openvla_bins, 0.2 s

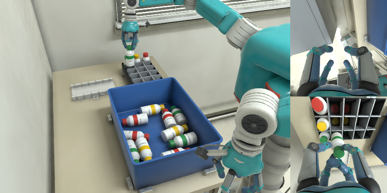R -78 -253 1177, -6 87 48, -45 41 -80, 1, tips 0 -31 123, 19 0 127, 0 -17 79, -18 0 126. L 207 200 550, 2 80 60, -72 -40 57, 43, tips 0 28 123, 28 0 123, 0 -28 123, -28 0 123. Base. Camera 693, -1 -80 -60

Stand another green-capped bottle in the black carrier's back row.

128 134 132 128 128 128 1 128 128 128 128 128 128 128 128 128 128 128 128 128 128 128 128 128 128 86 128 128 128 128 128 128 128 128 128 128 128 128 128 128 128
